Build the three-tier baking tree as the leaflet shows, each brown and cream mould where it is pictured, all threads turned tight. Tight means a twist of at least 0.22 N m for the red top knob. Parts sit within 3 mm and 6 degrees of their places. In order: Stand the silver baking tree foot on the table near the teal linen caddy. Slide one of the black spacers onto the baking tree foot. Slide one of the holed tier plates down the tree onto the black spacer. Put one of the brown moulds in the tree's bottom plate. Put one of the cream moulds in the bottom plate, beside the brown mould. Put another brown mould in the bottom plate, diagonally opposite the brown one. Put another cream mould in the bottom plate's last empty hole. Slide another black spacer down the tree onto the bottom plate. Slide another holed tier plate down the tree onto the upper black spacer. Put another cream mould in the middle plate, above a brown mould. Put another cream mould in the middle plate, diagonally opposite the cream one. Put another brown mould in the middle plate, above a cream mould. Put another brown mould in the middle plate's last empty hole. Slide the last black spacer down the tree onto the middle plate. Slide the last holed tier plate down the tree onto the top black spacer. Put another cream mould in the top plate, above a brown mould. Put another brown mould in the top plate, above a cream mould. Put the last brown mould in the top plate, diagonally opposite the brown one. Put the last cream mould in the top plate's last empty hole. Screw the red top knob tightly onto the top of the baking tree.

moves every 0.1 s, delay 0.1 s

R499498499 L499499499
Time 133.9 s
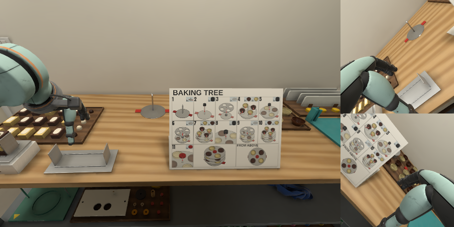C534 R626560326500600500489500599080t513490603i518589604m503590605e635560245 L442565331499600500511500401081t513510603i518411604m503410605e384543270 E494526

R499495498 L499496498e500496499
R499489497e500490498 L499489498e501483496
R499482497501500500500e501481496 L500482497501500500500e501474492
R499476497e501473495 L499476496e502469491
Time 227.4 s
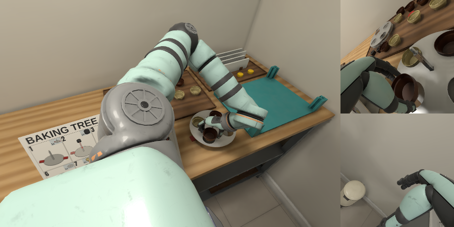C549 R645557145500600500592500539080t513490603i518589604m503590605e565548111 L537632341500600500584500446052t513494605i518429606m504429606e506550361 E567548

L499502500500500501500
L499505500499500501500
L499509500499500501500
L499512500
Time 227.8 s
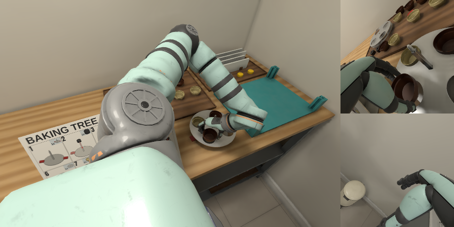C549 R645557145500600500592500539080t513490603i518589604m503590605e565548111 L537634340499600499584500446052t513494605i518429606m504429606e507551361 E567548

L499510500
L499507500500500500500t501495500i500503500m500503499
L499503500t500498500i500501500m500501500
Lt500501500i500499500m500499500
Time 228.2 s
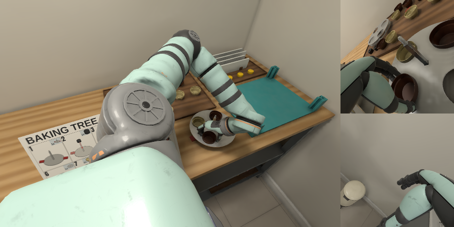C549 R645557145500600500592500539080t513490603i518589604m503590605e565548111 L537639340498600499584501447053t513494605i518429606m504429605e508554360 E567548

Lt500501500i500498500m500498500
Lt500502500i500498500m500498500
Lt500502500i500497500m500497500
Lt500503500i500497500m500496500
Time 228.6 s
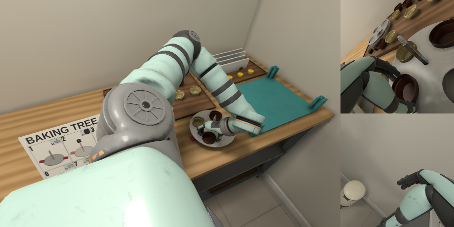C549 R645557145500600500592500539080t513490603i518589604m503590605e565548111 L537639340498600499584501446056t513496605i518427606m504427605e508554360 E567548

Lm500496500
Li500498500
hold
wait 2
L499493501
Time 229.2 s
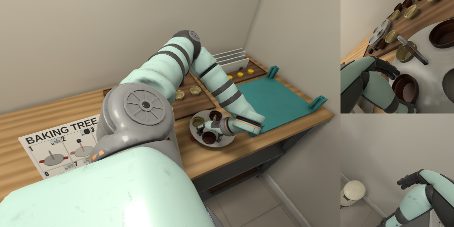C549 R645557145500600500592500539080t513490603i518589604m503590605e565548111 L537639340498600499584501446063t513498605i518423606m503423605e508554360 E567548

L499485501
L498472501
L498461503
L498454508
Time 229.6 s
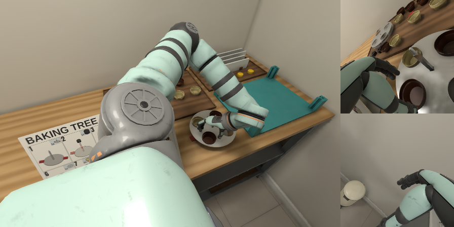C549 R645557145500600500592500539080t513490603i518589604m503590605e565548111 L537630341499600499584501446063t513498605i518423606m503423605e507549361 E567548

L498452515500501500500t500503500i500497500m500497500
L497460528500502500500
L496472539500503501500
L496491546500504501500
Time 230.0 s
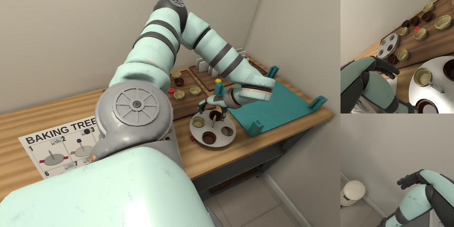C549 R645557145500600500592500539080t513490603i518589604m503590605e565548112 L536612350499600499583500444068t513501605i518421606m503421605e498536362 E567548

L496508550500504500500
L495517550501504500500
L495520550501504499500
L495520549501504499500
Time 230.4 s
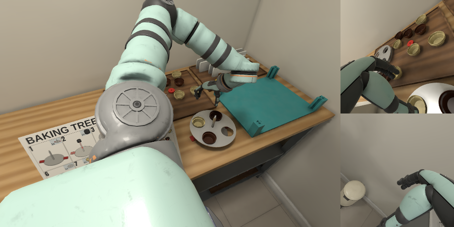C549 R645557145500600500592500539080t513490603i518589604m503590605e565548111 L535616371498600498580501440069t513501605i518420606m503420605e492534362 E567548

L495520548501504499500
L495521549502505499500
L495521549502505499500
L496521549501504499500
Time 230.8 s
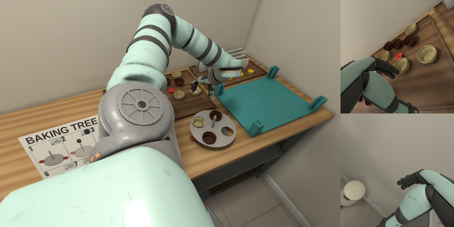C549 R645557145500600500592500539080t513490603i518589604m503590605e565548111 L533625393499600499576500435069t513501605i518420606m503420605e491539363 E567548

L496521548501504499500
L496519545501504499500
L496516539501504499500
L497512528
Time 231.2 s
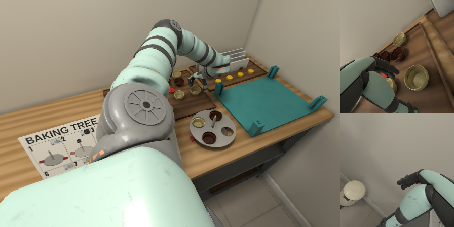C549 R645557145500600500592500539080t513490603i518589604m503590605e565548111 L531634413499600498572500431069t513501605i518420606m503420605e495548363 E567548

L497507516502502499500
L498502507
L499500502
hold
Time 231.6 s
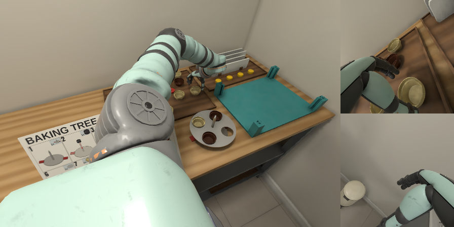C549 R645557145500600500592500539080t513490603i518589604m503590605e565548111 L531637419500600500571500429069t513501605i518420606m503420605e498553362 E567548

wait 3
L499499499
hold
hold
L499504499
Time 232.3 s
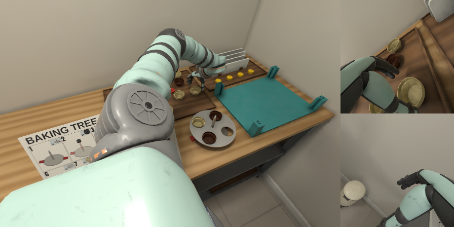C549 R645557145500600500592500539080t513490603i518589604m503590605e565548111 L531637419500600500571500429069t513501605i518420606m503420605e498554362 E567548

L500510499t500498500i500501500m500502500
L500512500t500495500i500503500m500505500
L499510500
L498506500t500496500i500503500m500505500
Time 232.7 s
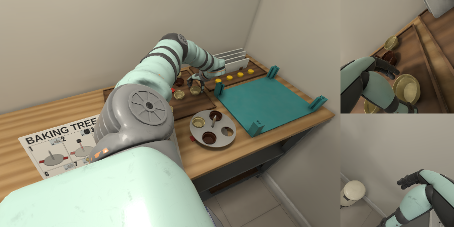C549 R645557145500600500592500539080t513490603i518589604m503590605e565548111 L531642419500600500571500429063t513498605i518422606m504423605e500557362 E567548

L499501500t500496500i500503500m500505500
Lt500496500i500503500m500505500
Lt500496500i500503500m500505500
Lt499501500i500503500m500500499
